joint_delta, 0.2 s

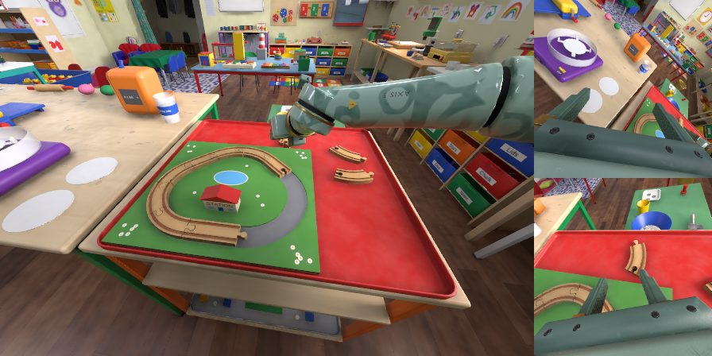R joints 138 12 -113 86 -132 54 58, 768 22 815, 72 27 -64, 34 -94 -1, 56. L joints 165 -19 62 137 44 124 -128, 398 466 1025, 82 27 -50, 47 -83 32, 110. Torso joints 42. Base. Head 7 43. Camera 309 11 1069, 73 9 -68, 13 -99 0

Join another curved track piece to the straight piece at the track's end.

R489445489408500548513500 L500500501500500500500500 B500500500
